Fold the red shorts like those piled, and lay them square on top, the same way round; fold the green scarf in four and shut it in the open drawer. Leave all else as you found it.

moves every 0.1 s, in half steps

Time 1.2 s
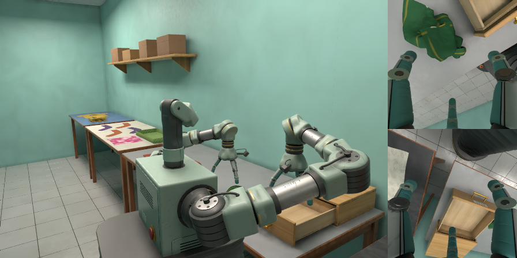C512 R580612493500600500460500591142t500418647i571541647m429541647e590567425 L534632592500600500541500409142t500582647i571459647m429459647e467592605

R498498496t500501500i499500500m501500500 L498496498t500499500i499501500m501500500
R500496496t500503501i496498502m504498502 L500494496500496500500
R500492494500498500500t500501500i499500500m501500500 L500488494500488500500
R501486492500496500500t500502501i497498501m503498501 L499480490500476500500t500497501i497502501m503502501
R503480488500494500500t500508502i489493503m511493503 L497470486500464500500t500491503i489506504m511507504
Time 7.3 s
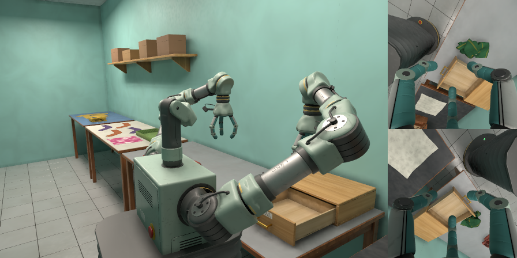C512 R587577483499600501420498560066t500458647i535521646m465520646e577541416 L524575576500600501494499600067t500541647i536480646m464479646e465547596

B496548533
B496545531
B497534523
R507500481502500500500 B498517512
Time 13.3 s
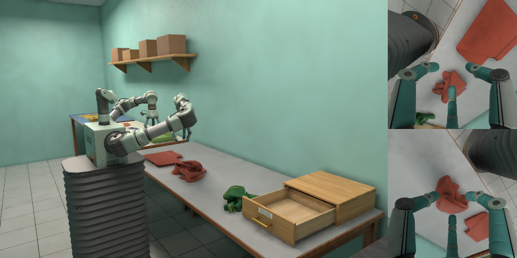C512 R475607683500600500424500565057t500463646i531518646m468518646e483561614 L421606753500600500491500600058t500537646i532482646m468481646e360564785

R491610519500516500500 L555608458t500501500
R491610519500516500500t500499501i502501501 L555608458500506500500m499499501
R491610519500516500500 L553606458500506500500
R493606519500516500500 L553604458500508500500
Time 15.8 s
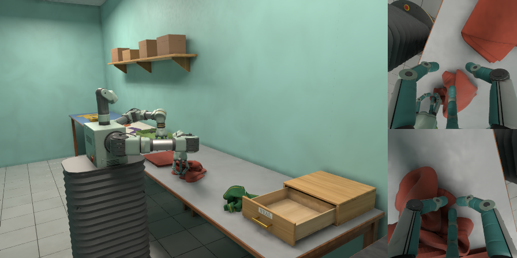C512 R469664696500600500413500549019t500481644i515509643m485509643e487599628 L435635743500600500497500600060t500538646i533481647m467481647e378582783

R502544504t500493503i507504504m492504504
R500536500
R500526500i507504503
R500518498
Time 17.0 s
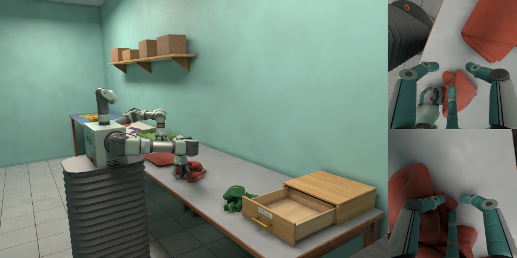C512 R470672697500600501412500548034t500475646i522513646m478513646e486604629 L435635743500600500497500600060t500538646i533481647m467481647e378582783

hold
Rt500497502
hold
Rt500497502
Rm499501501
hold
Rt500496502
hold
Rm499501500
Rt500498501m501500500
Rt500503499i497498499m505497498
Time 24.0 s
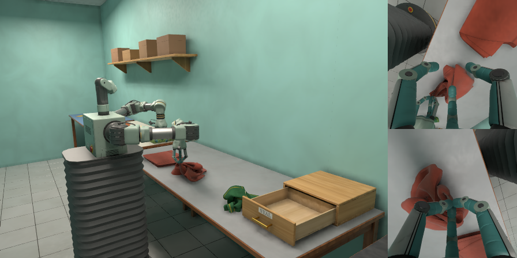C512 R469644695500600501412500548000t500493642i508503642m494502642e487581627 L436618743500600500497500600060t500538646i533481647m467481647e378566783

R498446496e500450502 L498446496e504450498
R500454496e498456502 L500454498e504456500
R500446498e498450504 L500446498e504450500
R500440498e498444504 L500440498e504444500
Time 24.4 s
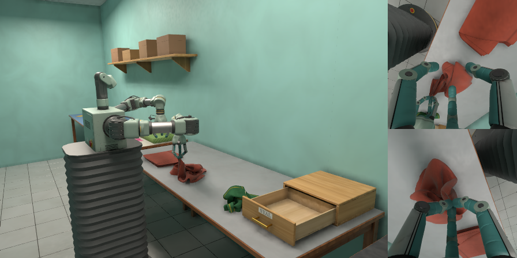C512 R469637695500600500412500548000t500493642i508503642m494502642e487573627 L436610743500600500497500600060t500538646i533481647m467481647e378558783

R498434498e498438504 L498434498e504438500
R498432498e498436504 L498432496e504436500
R498434498e498436504 L498432496e504436500
R498434498e498438504 L498434498e504436500
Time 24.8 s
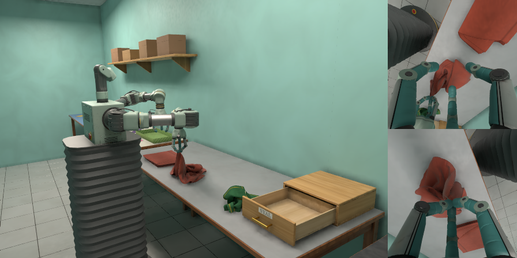C512 R469627695500600500412500548000t500493642i508503642m494502642e487563627 L436600743500600500497500600060t500538646i533481647m467481647e378548783

R498434498e498438504 L498434498e504438500
R498438498e498440504 L498438498e504440500
R498444498e498444504 L498444498e504444500
R498456498e498454504 L498456498e504454500
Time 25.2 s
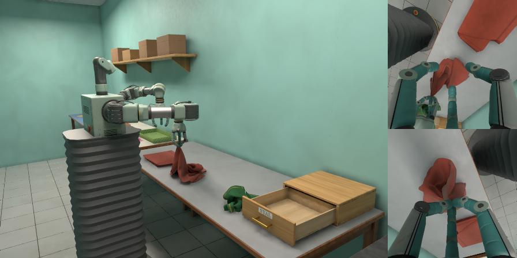C512 R469617695500600500412500548000t500493642i508503642m494502642e487554627 L436591743500600500497500600060t500538646i533481647m467481647e378538783

R498470498 L498470498
hold
hold
hold
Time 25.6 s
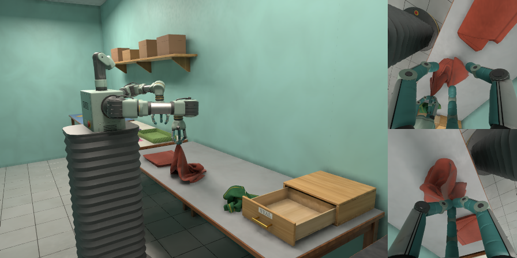C512 R469614695500600500412500548000t500493642i508503642m494502642e487550627 L435588743500600500497500600060t500538646i533481647m467481647e378534783

hold
hold
R498494496
L498496496
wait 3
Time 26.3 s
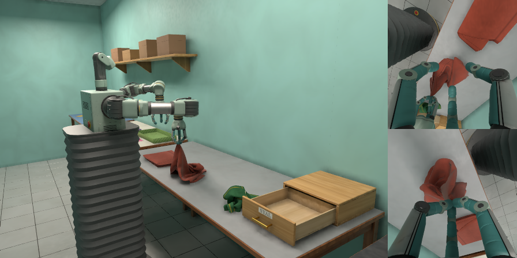C512 R469614695500600500412500548000t500493642i508503642m494502642e487550627 L435588743500600500497500600060t500538646i533481647m467481647e378534783

R502482498500498498500 L498500500498500498500
R504466496502496498500 L496502502494500496500
R508442495504494496500 L492506507489500491500
R510426493506492496500 L491508511487500489500
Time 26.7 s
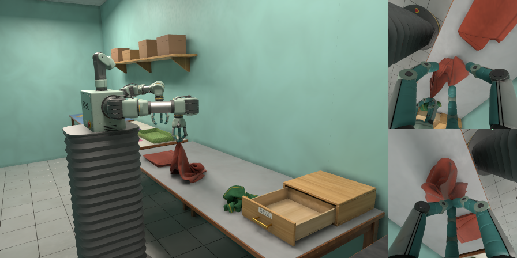C512 R470609695501600501411500546000t500493642i508503642m494502642e487547626 L435588743503600497497503600060t500538646i533481647m467481647e376536784

R513412493508492495500 L489510513485500485500
R513408493508490495500 L489510513483500485500
R515406493508490495500 L489510513483500485500
R515404493508490493500 L491512513483500485500
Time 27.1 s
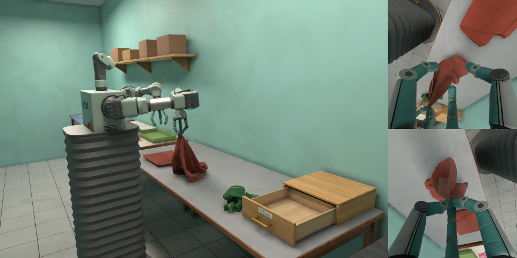C512 R472596694504600506409501542000t500493642i508503642m494502642e488539623 L434591746510599488498512599060t500538646i533481647m467481647e369541787

R515404493508490493500 L491512513483500485500
R515404493508490493500 L491512513483500483500
R515404493508490495500 L489512513483500483500
R515404493508490495500 L489512513483500485500
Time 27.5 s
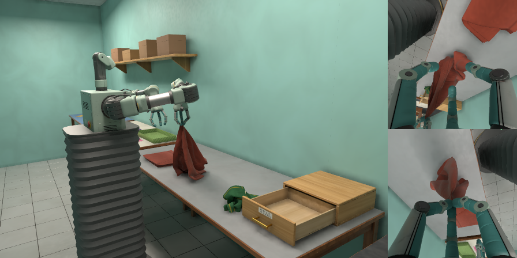C512 R475583694506599509407502538000t500493642i508503642m494502642e487530620 L433593747517596480499520598060t500538646i533481647m467481647e360547790

R515404491508490493500 L489512513483500485500
R515404491508490493500 L491512513483500485500
R515404493510490493500 L491512513483500485500
R515406493510490495500 L489512513483500485500
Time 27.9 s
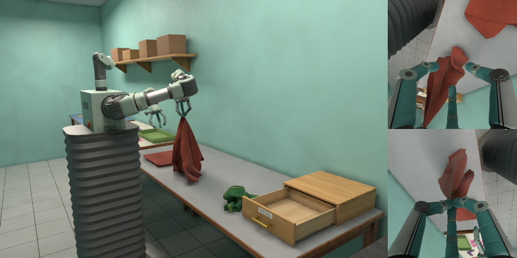C512 R478567693509599515405504532000t500493642i508503642m494502642e485522616 L432595750525592470501531595060t500538646i533481647m467481647e352551791

R515406493508490495500 L489512513485500485500
R515406491508490493500 L489512515485500483500
R513404491508490493500 L491512513483500483500
R513406491508490493500 L491512513483500485500
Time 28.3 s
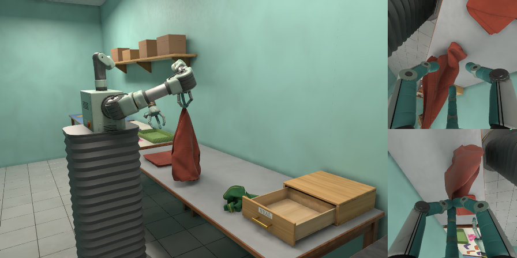C512 R481554692511598519404506527000t500493642i508503642m494502642e483514614 L431597752533586462504539592060t500538646i533481647m467481647e345555791

R512418493508492495500 L491510511485500487500
R510434493506494496500 L493508509489500489500
R508458495
R504476496502498498500
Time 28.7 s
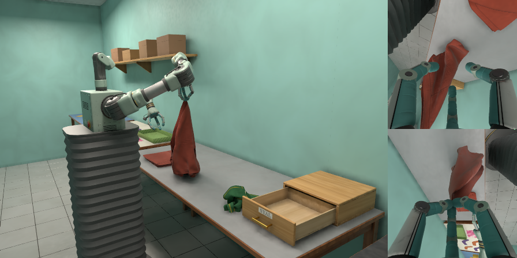C512 R482545692512597522403507525000t500493642i508503642m494502642e481508612 L430599754537582457507544590060t500538646i533481647m467481647e339558791

hold
L500498498
hold
hold
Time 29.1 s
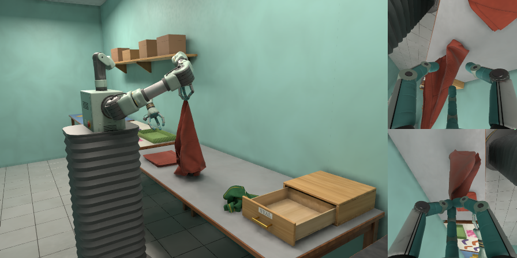C512 R483544692513597522403507524000t500493642i508503642m494502642e480508612 L430599754538582457507544590060t500538646i533481647m467481647e339558791

hold
hold
hold
hold
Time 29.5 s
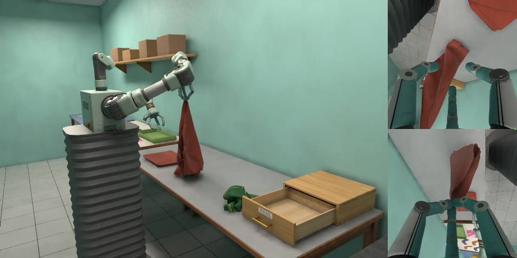C512 R482544692513597522403507524000t500493642i508503642m494502642e480508612 L430599754538582457507544590060t500538646i533481647m467481647e339558791

hold
hold
hold
hold
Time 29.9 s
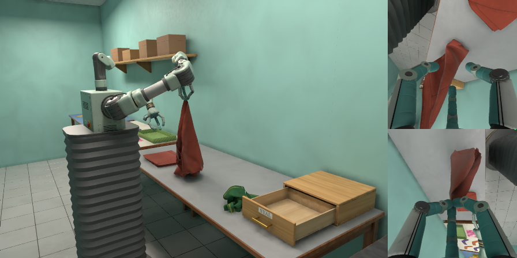C512 R482544692513597522403507524000t500493642i508503642m494502642e480508612 L430599754538582457507544590060t500538646i533481647m467481647e339558791

hold
hold
hold
hold
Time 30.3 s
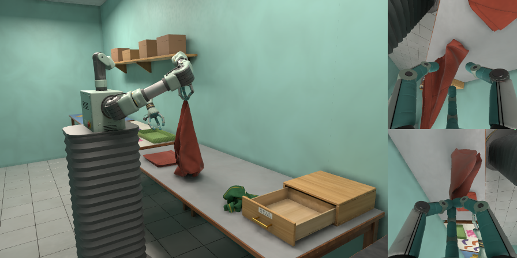C512 R482544692513597522403507524000t500493642i508503642m494502642e480508612 L430599754538582457507544590060t500538646i533481647m467481647e339558791

hold
hold
hold
hold
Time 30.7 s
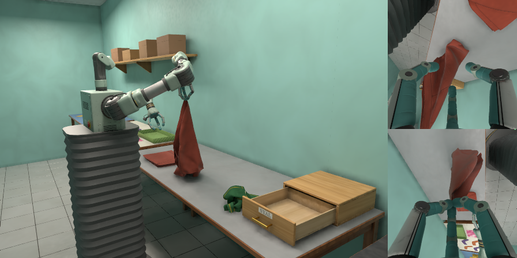C512 R482544692513597522403507524000t500493642i508503642m494502642e480508612 L430599754538582457507544590060t500538646i533481647m467481647e339558791

hold
hold
hold
hold
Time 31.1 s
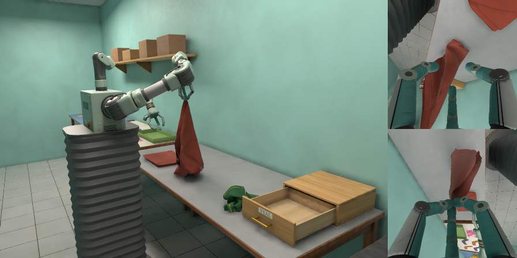C512 R482544692513597522403507524000t500493642i508503642m494502642e480508612 L430599754538582457507544590060t500538646i533481647m467481647e339558791

hold
hold
hold
hold
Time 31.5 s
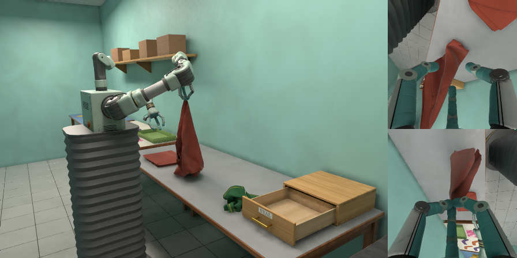C512 R482544692513597522403507524000t500493642i508503642m494502642e480508612 L430599754538582457507544590060t500538646i533481647m467481647e339558791

hold
hold
hold
hold
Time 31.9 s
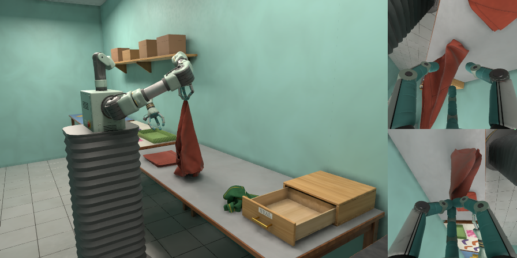C512 R482544692513597522403507524000t500493642i508503642m494502642e480508612 L430599754538582457507544590060t500538646i533481647m467481647e339558791

hold
hold
hold
hold
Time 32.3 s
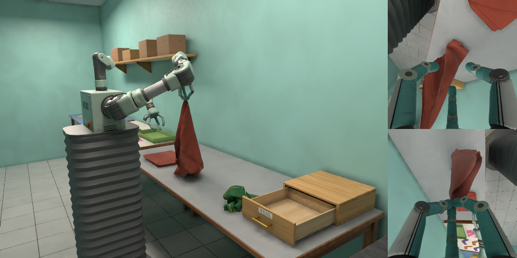C512 R482544692513597522403507524000t500493642i508503642m494502642e480508612 L430599754538582457507544590060t500538646i533481647m467481647e339558791

hold
hold
hold
hold
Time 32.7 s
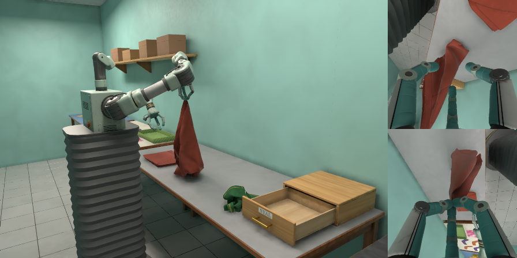C512 R482544692513597522403507524000t500493642i508503642m494502642e480508612 L430599754538582457507544590060t500538646i533481647m467481647e339558791

hold
hold
R502492498502502500500 L501498490502500496500
R508488501504506500500 L505500482503500492500
R517484507504512500500 L510500469507502485500
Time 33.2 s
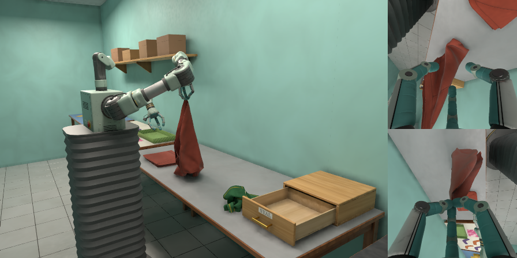C512 R483543692513597523403507525000t500493642i508503642m494502642e480508612 L431599753539582457508543590060t500538646i533481647m467481647e338558791

R521480510506516498500 L513502461508502479500t500501500
R525476512506518498500 L514502453510504475500
R527474512508518497500 L516502451512504473500i501500500
R529474514508518497500 L516502451512504473500
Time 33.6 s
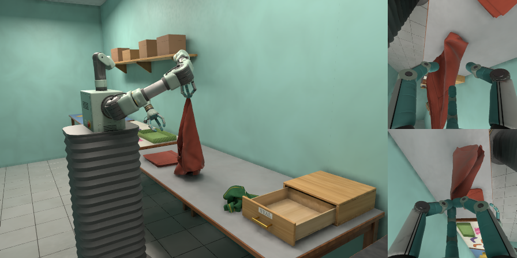C512 R487540695516596524406507534000t500493642i508503642m494502642e480506613 L433600747547579461514538592060t500538646i533481647m467481647e338561791

R527474514508518497500 L518502448512504473500t500501500i501499500m499500500
R529474514508520497500 L518502448510502473500
R527474514508520497500 L518502448510502471500
R529474514506520498500 L518502448510504471500
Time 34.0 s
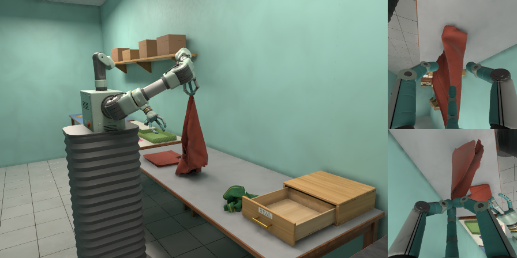C512 R492537698520594526411506544000t500493642i508503642m494502642e479505616 L437601739559573465520529594062t500539646i534480647m466481647e338564790

R527474514506520498500 L516504449512504471500t500501500i501500500m499499500
R527474516506518496500 L516504449512504473500
R527474516508518495500 L516504451512502473500e521530492
R527474514508520495500 L518502450512504473500i501499500
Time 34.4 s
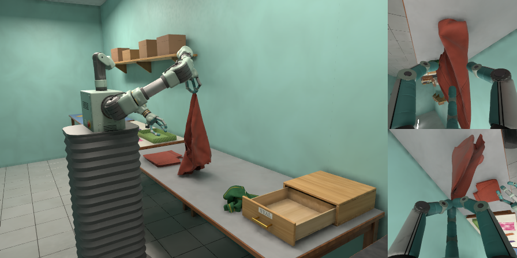C512 R497533701524593527416506553000t500493642i508503642m494502642e478503619 L440601732569565468526519595064t500540646i534480647m465480647e340569789

R527474514508520497500 L518502450512504473500t500501500
R527474514508520497500 L518502448510504473500
R529474514508520497500i470484473 L516504449510502473500m499499500
R527474514508518497500 L516504451510502473500
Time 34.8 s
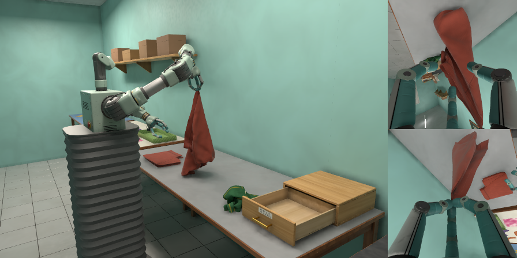C512 R502530704528592528422505562000t500493642i508503642m494502642e477502622 L443602725577557470530510595065t500541646i535480647m465480647e344575787

R527474514508518497500 L516502451512504473500
R523476512506516498500t500522485 L517500455510504475500e517586463
R519480509504514498500 L513500463508502479500e506608447
Rm529485474 Le498596452
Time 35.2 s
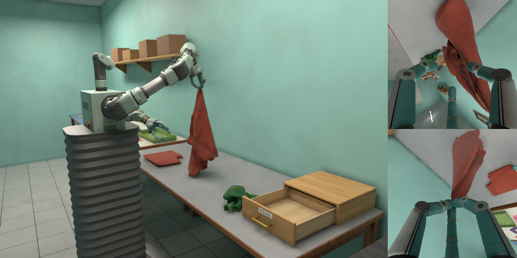C512 R505527706531591528427504568000t500493642i508503643m494502642e475501625 L446602719582549471532502595065t500541646i535480647m465479647e346587782

hold
R500494498
Rt500522484
hold
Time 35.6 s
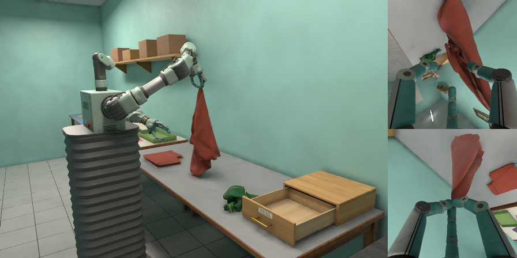C512 R506526706532591528428504569000t500493642i508503643m494502642e475500626 L446603718584547472532500595065t500541646i535480647m465479647e346594778

hold
L498498498
hold
hold
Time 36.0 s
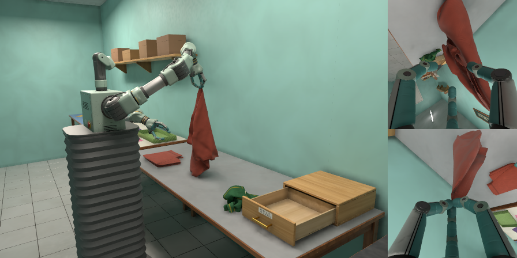C512 R506526706532591528428504569000t500493642i508503643m494502642e475501626 L446603718584547472532500595065t500541646i535480647m465479647e346594778

hold
hold
hold
hold
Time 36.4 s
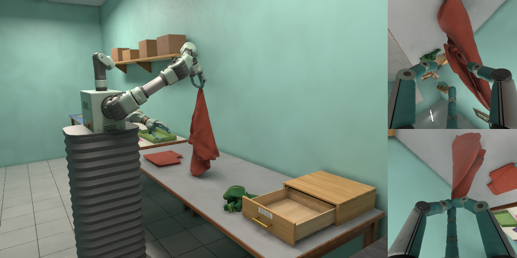C512 R506526706532591528428504569000t500493642i508503643m494502642e475501626 L446603718584547472532500595065t500541646i535480647m465479647e345594778

hold
hold
hold
hold
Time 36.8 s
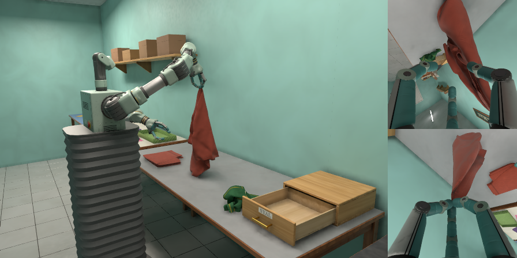C512 R506526706532591528428504569000t500493642i508503643m494502642e475501626 L446603718584547472532500595065t500541646i535480647m465479647e345594778

hold
hold
hold
hold
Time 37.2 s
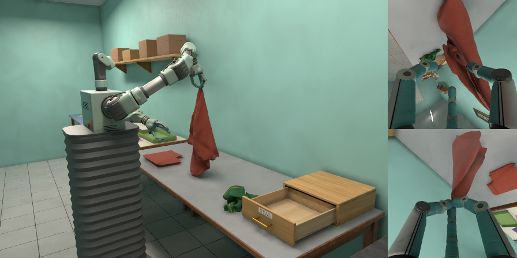C512 R506526706532591528428504569000t500493642i508503643m494502642e475501626 L446603718584547472532500595065t500541646i535480647m465479647e345594778

hold
hold
hold
hold
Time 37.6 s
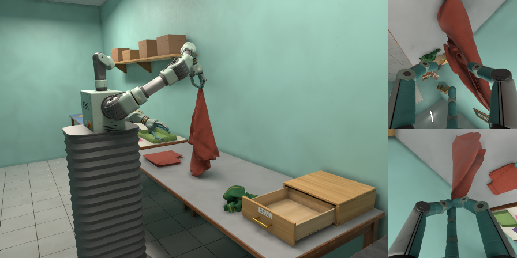C512 R506526706532591528428504569000t500493642i508503643m494502642e475501626 L446603718584547472532500595065t500541646i535480647m465479647e345594778

hold
hold
hold
hold
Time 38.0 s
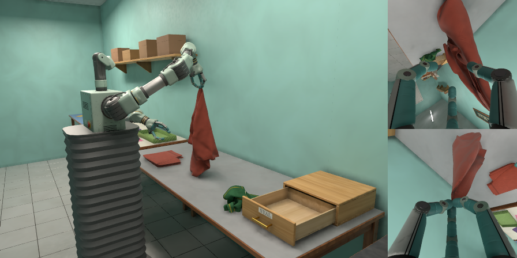C512 R506526706532591528428504569000t500493642i508503643m494502642e475501626 L446603718584547472532500595065t500541646i535480647m465479647e345594778

hold
hold
hold
hold
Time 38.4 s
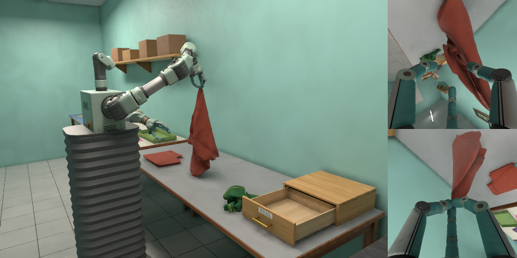C512 R506526706532591528428504569000t500493642i508503643m494502642e475501626 L446603718584547472532500595065t500541646i535480647m465479647e345594778

hold
hold
hold
hold
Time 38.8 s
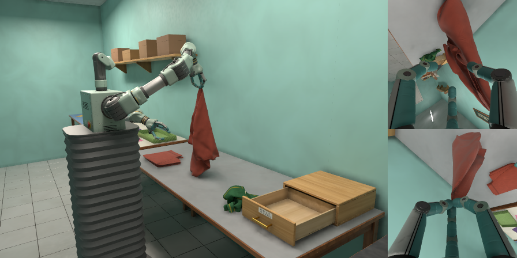C512 R506526706532591528428504569000t500493642i508503643m494502642e475501626 L446603718584547472532500595065t500541646i535480647m465479647e345594778

hold
hold
hold
hold
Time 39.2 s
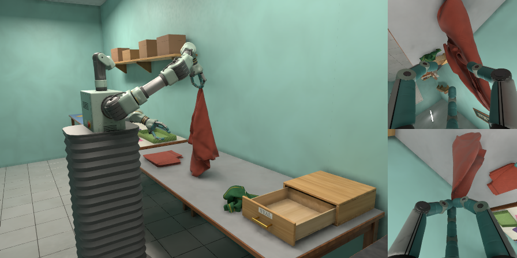C512 R506526706532591528428504569000t500493642i508503643m494502642e475501626 L446603718584547472532500595065t500541646i535480647m465479647e345594778

hold
hold
hold
hold
hold
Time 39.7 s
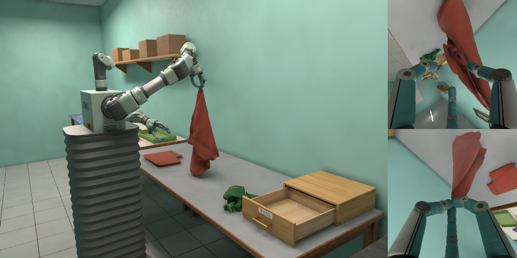C512 R506526706532591528428504569000t500493642i508503643m494502642e475501626 L446603718584547472532500595065t500541646i535480647m465479647e345594778

hold
hold
hold
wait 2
L506500496
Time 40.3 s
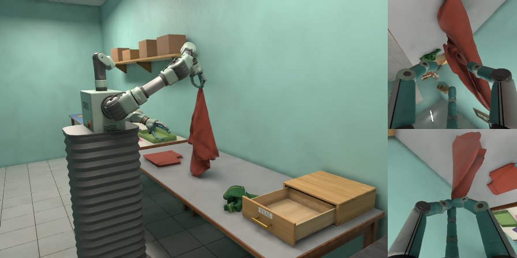C512 R506526706532591528428504569000t500493642i508503643m494502642e475501626 L446603718584547472532500595065t500541646i535480647m465479647e345594778

L514504497i499501500m501501500
L524510496500500502500t500496500i494503499m506504499
L532514496t500497500i498501500m502502500
L538516495502500504500t500494499i493504498m507504498
